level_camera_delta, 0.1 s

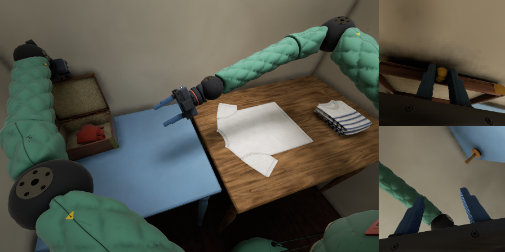R -98 432 427, -86 24 -45, 40 86 -32, 60. L -565 418 667, -26 70 67, 93 0 37, 22. Base. Camera 1522, 0 75 66, 100 0 0

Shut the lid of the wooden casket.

L500500500500500500495 B500500500
